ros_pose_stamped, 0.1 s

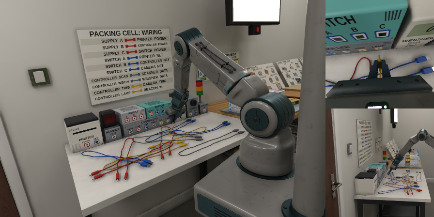R 684 -222 34, 52 -11 -84, -22 -98 -1, 11. Base. Camera -139 569 415, 73 -64 -25, -68 -73 -10
pose: {position: {x: 0.6838, y: -0.2215, z: 0.0342}, orientation: {x: 0.954, y: -0.106, z: 0.278, w: 0.028}}
gripper: {position: 0.0106}
base: {forward: 0.0000, left: 0.0000, turn_left: 0.000}

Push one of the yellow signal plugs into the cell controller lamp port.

pose: {position: {x: 0.6949, y: -0.2238, z: 0.0341}, orientation: {x: 0.955, y: -0.101, z: 0.276, w: 0.030}}
gripper: {position: 0.0000}
